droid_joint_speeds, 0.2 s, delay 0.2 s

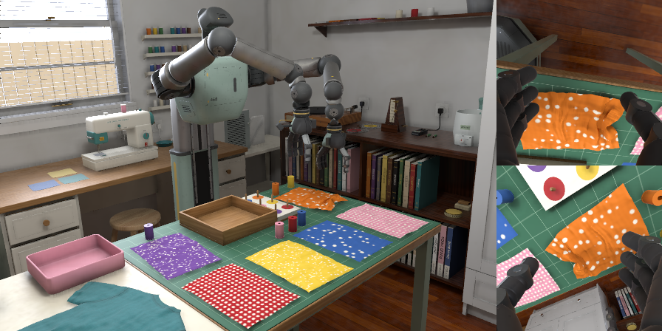R joints 120 -2 -128 84 -54 34 22, 558 20 202, 0 0 -100, -91 42 0, 92, tips 0 -56 145, 23 54 147, 0 54 147, -23 54 147. L joints 100 41 -113 99 -72 4 -28, 538 245 105, 1 0 -100, 100 10 1, 92, tips 0 56 145, 23 -53 147, 0 -54 147, -23 -54 147. Torso joints 753. Base. Camera 1647 -1204 624, -72 64 -27, 67 74 -4

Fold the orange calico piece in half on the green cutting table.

[-0.06, 0.01, -0.02, 0.04, 0.07, -0.11, -0.38, 0.27, 0.000, 0.000, 0.000, 0.000, 0.000, 0.000, 0.000, 0.000, 0.000, 0.000, 0.000, 0.000, -0.04, -0.11, 0.04, -0.01, 0.00, -0.01, 0.13, 0.27, 0.000, 0.000, 0.000, 0.000, 0.000, 0.000, 0.000, 0.000, 0.000, 0.000, 0.000, 0.000, 0.000, 0.000, 0.000, 0.00]
